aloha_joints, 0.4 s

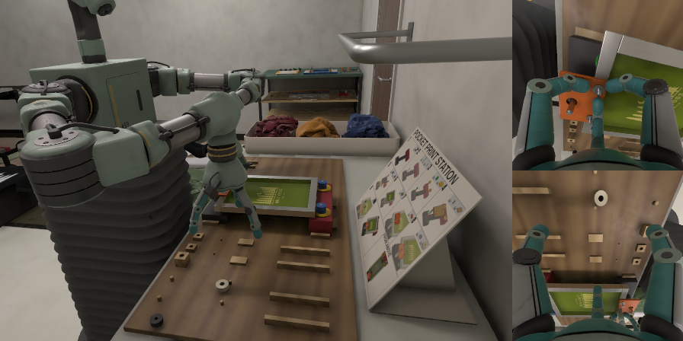R joints 83 49 -83 114 -131 114 56, 454 -238 142, 1 0 -100, -87 49 0, 142, tips 0 -82 147, 71 41 147, -71 41 147. L joints 85 25 -97 125 -131 102 112, 363 65 88, 0 0 -100, 73 68 0, 26, tips 0 21 132, 18 -10 132, -18 -10 132. Torso joints 328. Base. Camera 661 -829 521, -21 90 -39, 98 21 -6
[1.478, 0.432, -1.701, 2.181, -2.294, 1.788, 1.952, 0.18, 0.000, 0.021, 0.132, 0.018, -0.010, 0.132, -0.018, -0.010, 0.132, 1.452, 0.860, -1.446, 1.986, -2.295, 1.995, 0.977, 1.00, 0.000, -0.082, 0.147, 0.071, 0.041, 0.147, -0.071, 0.041, 0.147, 0.328, 0.000, 0.000, 0.000]

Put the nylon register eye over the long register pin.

[1.547, 0.457, -1.651, 2.201, -2.217, 1.827, 1.918, 0.18, 0.000, 0.021, 0.132, 0.018, -0.010, 0.132, -0.018, -0.010, 0.132, 1.416, 0.931, -1.481, 1.976, -2.290, 1.908, 0.795, 0.85, 0.000, -0.067, 0.146, 0.058, 0.034, 0.146, -0.058, 0.034, 0.147, 0.328, 0.000, 0.000, 0.000]
